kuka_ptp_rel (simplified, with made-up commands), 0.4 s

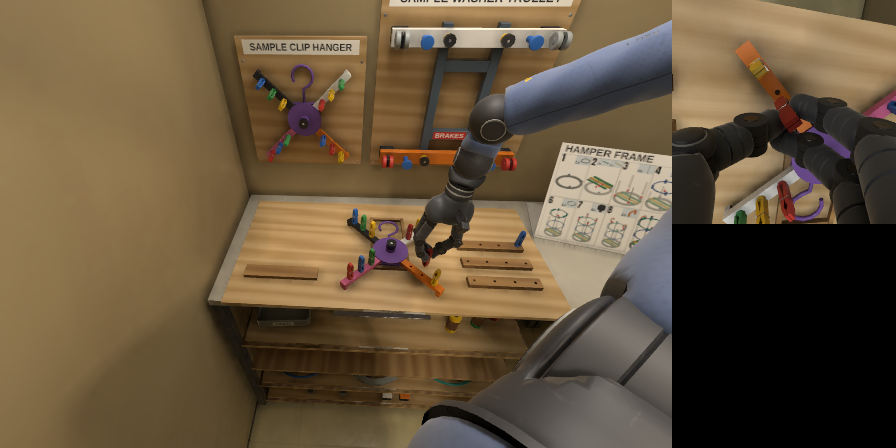R joints -6 115 -21 127 -47 12 68, 480 -567 943, 3 18 -98, 53 83 17, 0, tips 0 -10 174, 15 13 178, -15 -1 173. Torso joints 722. Base. Head -32 41. Camera 137 -67 1545, 63 -39 -67, -53 -85 -1

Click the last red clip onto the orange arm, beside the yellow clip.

PTP_REL {A1 -2.28, A2 -1.08, A3 1.56, A4 -0.45, A5 -0.62, A6 -0.87, A7 0.57}
